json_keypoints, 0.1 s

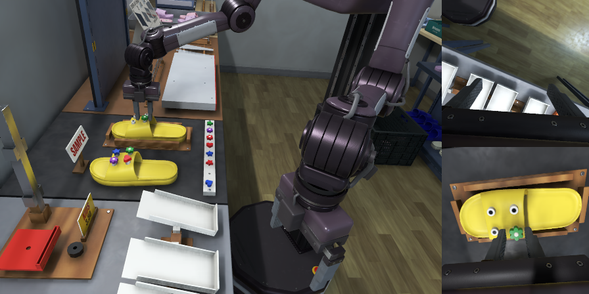R 529 -237 98, -1 0 -100, -93 36 1, 31. L 406 461 237, 0 0 -100, 0 100 0, 110. Base. Camera 662 685 650, -34 -73 -59, -93 37 8
{"right": {"points": [529.7, -237.2, 218.2, 552.8, -246.2, 98.1, 505.3, -228.1, 98.3]}, "left": {"points": [406.4, 460.8, 356.8, 406.1, 525.7, 236.7, 406.1, 395.7, 236.9]}, "base": [0.0, 0.0, 0.000]}

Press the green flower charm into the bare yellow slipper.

{"right": {"points": [527.5, -237.4, 219.2, 553.4, -247.2, 99.1, 501.2, -227.3, 99.3]}, "left": {"points": [405.3, 460.8, 357.0, 404.9, 525.7, 236.9, 404.9, 395.7, 237.1]}, "base": [-0.1, 0.0, 0.000]}
